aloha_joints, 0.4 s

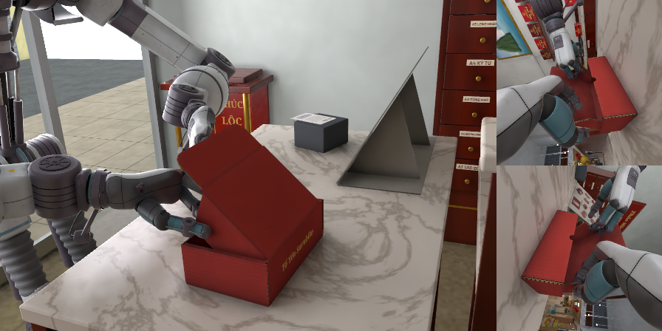R joints 30 57 -48 118 -31 -20 15, 668 -197 114, 94 -13 -32, 20 96 21, 0, tips 20 43 152, 30 58 153, 6 66 152. L joints 44 44 -67 123 -22 -40 4, 630 14 134, 93 8 -36, -16 97 -20, 45, tips 21 -24 152, 30 -90 155, 5 -90 155. Torso joints 552. Base. Camera 1080 -775 482, -46 81 -36, 88 48 -6
[0.771, 0.765, -1.164, 2.151, -0.388, -0.697, 0.074, 0.38, 0.021, -0.024, 0.152, 0.030, -0.090, 0.155, 0.005, -0.090, 0.155, 0.520, 0.986, -0.839, 2.051, -0.545, -0.352, 0.259, 0.00, 0.020, 0.043, 0.152, 0.030, 0.058, 0.153, 0.006, 0.066, 0.152, 0.552, 0.000, 0.000, 0.000]

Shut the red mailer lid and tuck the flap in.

[1.041, 1.018, -1.264, 2.238, 0.178, -0.612, 0.002, 0.65, 0.021, -0.007, 0.153, 0.030, -0.108, 0.155, 0.005, -0.108, 0.155, 0.518, 0.985, -0.837, 2.051, -0.549, -0.353, 0.259, 0.00, 0.027, 0.066, 0.145, 0.029, 0.043, 0.145, 0.006, 0.063, 0.151, 0.551, 0.000, 0.000, 0.000]
